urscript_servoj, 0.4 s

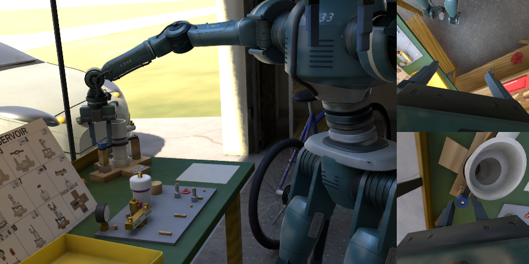R joints 89 63 -119 49 -69 67 98, 467 -601 128, 0 0 -100, -90 44 0, 40. L joints 144 68 -103 118 -53 112 -124, 300 292 482, 0 0 -100, 0 100 0, 110. Torso joints 463. Base. Camera 932 961 579, -45 -85 -26, -88 48 -6
servoj([1.5470, 1.0956, -2.0764, 0.8495, -1.2099, 1.1750, 1.7120]) # right
rq_move(163) # right
servoj([2.5132, 1.1832, -1.7974, 2.0665, -0.9295, 1.9599, -2.1671]) # left
rq_move(0) # left
set_torso([0.463])
set_base([0.000, 0.000, 0.0000])

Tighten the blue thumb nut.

servoj([1.4989, 1.1044, -1.9859, 0.8450, -1.2585, 1.1942, 0.7609]) # right
